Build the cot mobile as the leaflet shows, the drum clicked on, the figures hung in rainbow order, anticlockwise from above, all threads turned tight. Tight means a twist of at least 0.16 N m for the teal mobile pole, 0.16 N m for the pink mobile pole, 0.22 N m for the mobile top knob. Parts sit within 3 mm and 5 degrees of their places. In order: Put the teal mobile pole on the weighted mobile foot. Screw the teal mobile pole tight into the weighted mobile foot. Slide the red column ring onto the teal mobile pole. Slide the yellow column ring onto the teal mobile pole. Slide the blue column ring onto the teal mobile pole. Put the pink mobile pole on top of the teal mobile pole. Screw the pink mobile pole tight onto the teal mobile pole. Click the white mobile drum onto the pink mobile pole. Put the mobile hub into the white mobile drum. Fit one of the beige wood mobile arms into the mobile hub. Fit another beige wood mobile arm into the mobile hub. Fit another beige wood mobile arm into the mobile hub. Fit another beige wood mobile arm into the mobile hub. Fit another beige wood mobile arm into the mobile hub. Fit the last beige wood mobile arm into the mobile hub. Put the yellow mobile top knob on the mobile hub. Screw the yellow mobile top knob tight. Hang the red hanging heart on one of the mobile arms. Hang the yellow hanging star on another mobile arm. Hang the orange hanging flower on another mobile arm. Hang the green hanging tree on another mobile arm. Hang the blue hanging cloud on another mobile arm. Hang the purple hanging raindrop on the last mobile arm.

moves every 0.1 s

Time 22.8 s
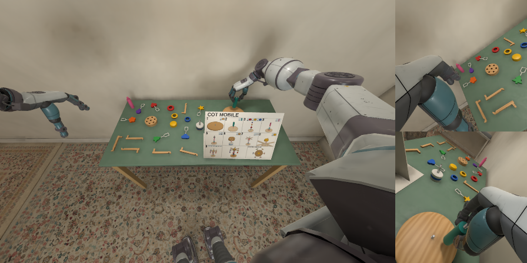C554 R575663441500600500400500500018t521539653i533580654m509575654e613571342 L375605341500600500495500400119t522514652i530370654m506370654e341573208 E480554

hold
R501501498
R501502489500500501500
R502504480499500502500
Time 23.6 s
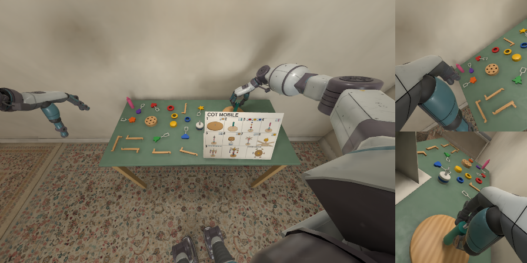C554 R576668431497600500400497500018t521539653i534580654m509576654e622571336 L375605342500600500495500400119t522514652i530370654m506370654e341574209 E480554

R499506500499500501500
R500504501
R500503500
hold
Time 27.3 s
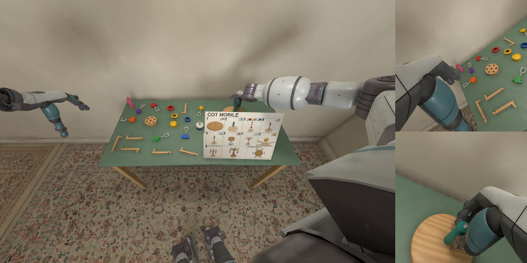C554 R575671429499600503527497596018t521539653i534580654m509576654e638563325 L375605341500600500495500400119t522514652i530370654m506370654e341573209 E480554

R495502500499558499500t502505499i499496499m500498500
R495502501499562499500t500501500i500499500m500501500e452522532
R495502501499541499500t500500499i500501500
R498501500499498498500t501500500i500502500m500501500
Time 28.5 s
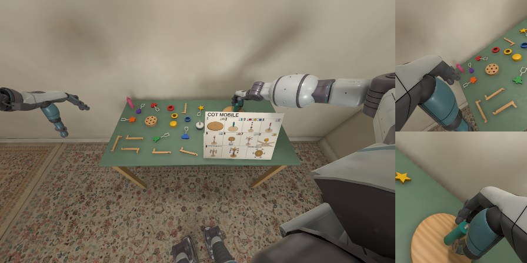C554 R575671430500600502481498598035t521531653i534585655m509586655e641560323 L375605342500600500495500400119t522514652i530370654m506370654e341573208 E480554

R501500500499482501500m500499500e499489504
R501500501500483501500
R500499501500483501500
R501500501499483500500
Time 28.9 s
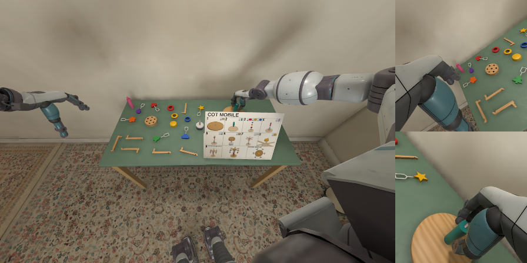C554 R576671429499600501455498589034t521531653i534585655m509585654e640556325 L375605341500600500495500400119t522514652i530370654m506370654e341573208 E480554

R501499501499483500500
R501500501500484500500
R501501500500484500500
R500500501500484500500e499518496
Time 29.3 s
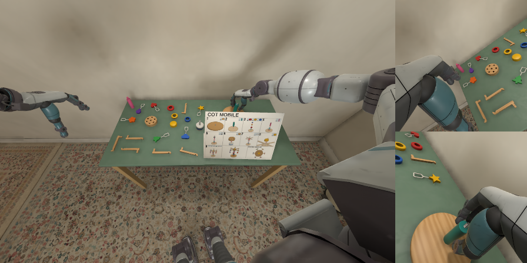C554 R576671430499600501436499577034t521531653i534585655m509585654e639557326 L375605341500600500495500400119t522514652i530370654m506370654e341573208 E480554

R500500501500483500500
R500500500500483500500e497521497
R500501500500480500500e494524499
R500501501500473500500e487532503
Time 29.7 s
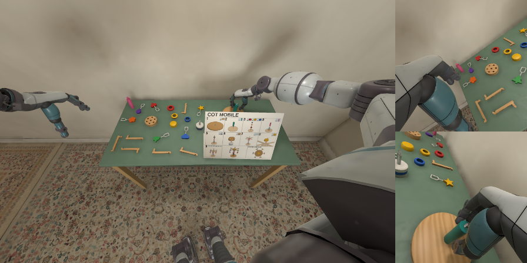C554 R576671430499600501418499557034t521531653i534585655m509585654e638566325 L375605342500600500495500400119t522514652i530370654m506370654e341574208 E480554

R500500502500466500500e477533510
R500502502500459499500t500503500i499495500m500497500
R499501503500452499500t500505500i499494500m500495500
R498501503500447499500i500498499m500495500
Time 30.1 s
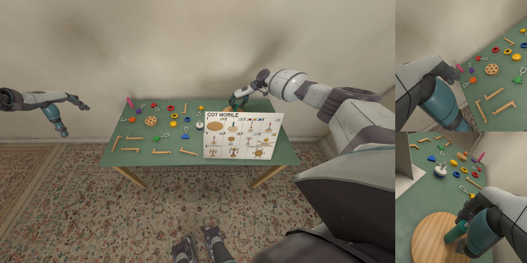C554 R576671431499600501400499510030t521533653i534584656m509583655e625578332 L375605342500600500495500400119t522514652i530370654m506370654e341574209 E480554

R498501502500447498500t500504500i500499499m500495500
R498500502500454497500t500504500
R499498501499472497500t500499500i500498500m500499500
Rt501502499i499496499m500499499
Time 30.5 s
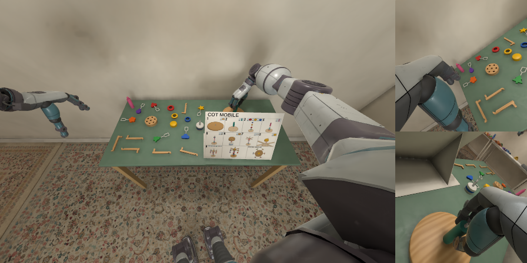C554 R575671431498600500413499450024t521536653i534583655m509578655e600580345 L375606341500600500495500400119t522514652i530370654m506370654e342573208 E480554

Rt501507498i499493499m500496498
Rt501511497i499492498m500494498
hold
R501500501500513499500t501508498e525496491
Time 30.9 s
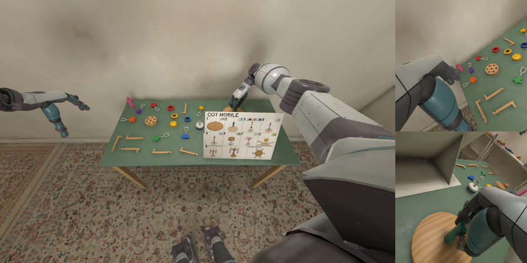C554 R575671432500600500413500451019t522539652i534581654m509577654e597580346 L375605342500600500495500400119t522514652i530370654m506370654e341573208 E480554

R502500500500530499500
R503499498500544500500m499497499
R504499498500550501500e571492459
R503499498501551501500e564486460
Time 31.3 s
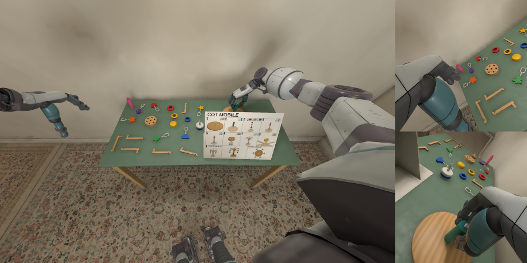C554 R575671431501600499400501509018t521540652i534581654m508576654e620578335 L375605341500600500495500400119t522514652i530370654m506370654e341573208 E480554

R501499498501545501500
R501498498501539501500e537480476
R501499498501535501500
R501499499501530501500
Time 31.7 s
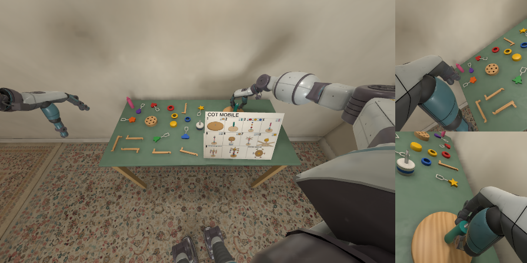C554 R576671430501600499419502559018t521540652i534581654m508576654e636571325 L375605341500600500495500400119t522514652i530370654m506370654e341573208 E480554

R501499499501525501500
R500499499501523500500
R500499499501522500500e507483498
R500499499501521500500
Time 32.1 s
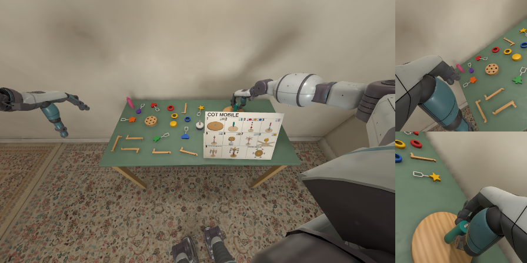C554 R576671430500600499439501579018t521540652i534581654m508576654e640565322 L375605341500600500495500400119t522514652i530370654m506370654e341573208 E480554

R500499499501521500500e505498495
R499499499500522500500e505509492
R499499499500523500500e504515491
R499500499500523500500e502517492
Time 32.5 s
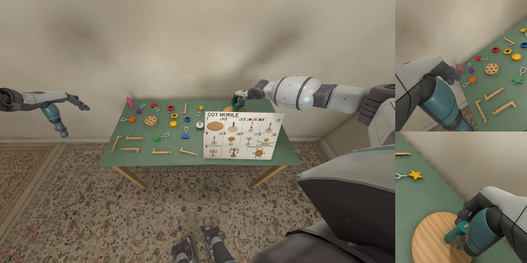C554 R575671429500600499469501595018t521540652i534581654m508576654e642567320 L375605341500600500495500400119t522514652i530370654m506370654e341573208 E480554

R499499499500524500500e500520492
R499500499500530500500e497526493
R499500499500537500500
R498500499500544499500
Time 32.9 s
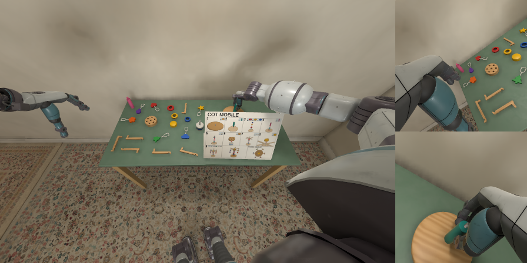C554 R575671429499600499513501599018t521540652i534581654m508576654e641576318 L375605341500600500495500400119t522514652i530370654m506370654e341573208 E480554

R498500499500550499500
R497500499500554499500t501505499i499496499m500498499
R497500500499556499500t500501500i500499500m500499500
R497500500499543498500t500500499i500501500m500501500e461520522
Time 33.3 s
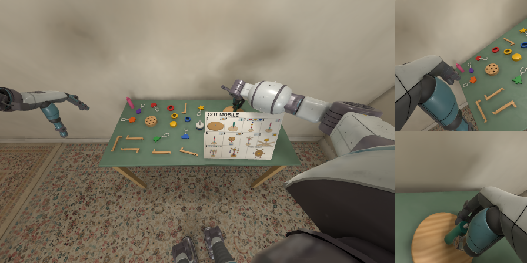C554 R575671429498600501570501571019t521538652i534581654m508576654e629586324 L375605341500600500495500400119t522514652i530370654m506370654e341573208 E480554

R498500500499504498500t501500500
R500500499500466498500t501500500i500502500m500501500
R504500498500447499500t501499500i500502500m500501500
R504500498500445500500t500497500i500504500m500504500e537472479
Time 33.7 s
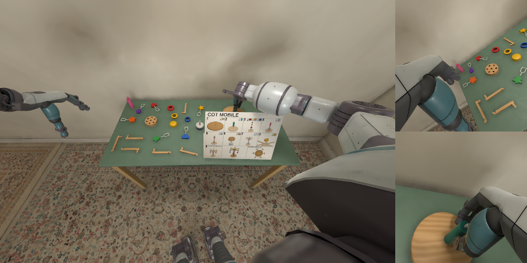C554 R575671429501600500542499591023t521537652i534583654m508579654e633584322 L375605342500600500495500400119t522514652i530370654m506370654e341574209 E480554

R502500500500450501500i500503500e529473484
R500500501500455501500t500497500i500501500m500504500
R500501501499461501500t500497500m500504500e513480495
R501499501500468502500
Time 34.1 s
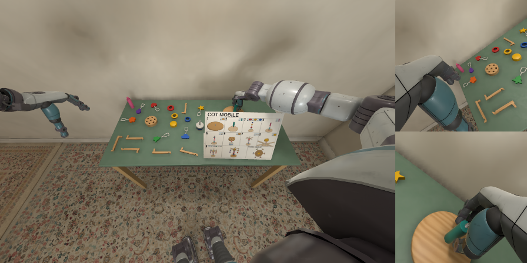C554 R575671429502600500484501599031t521533652i534585654m508584654e642575317 L375605341500600500495500400119t522514652i530370654m506370654e341574208 E480554

R501498501500473502500t500498501m501502500
R502500500500475501500t500498501
R501500502500475501500
R501500502500476501500
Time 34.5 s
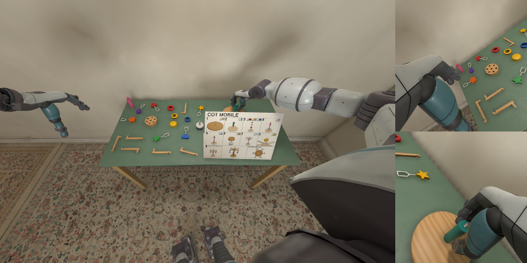C554 R576671430501600500451500587034t521531653i534585654m509585654e642571318 L375605342500600500495500400119t522514652i530370654m506370654e341574208 E480554

R500500502499476501500
R500499501500476501500
R499499501500476501500
R500500501500475500500e488520505
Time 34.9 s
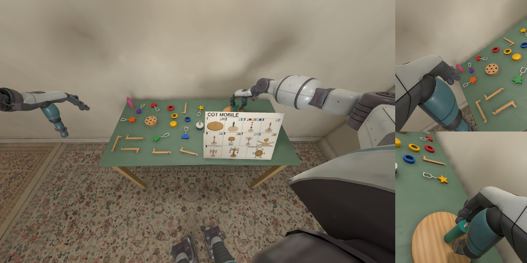C554 R576671430500600500428500570034t521531653i534585654m509585654e640573320 L375605341500600500495500400119t522514652i530370654m506370654e341573208 E480554

R499500502500470500500e480531506
R500501502500465500500e472537510
R499501502500461500500t500503500i500498500m500498500
R499502501499455500500t500506500i500496500m500496500
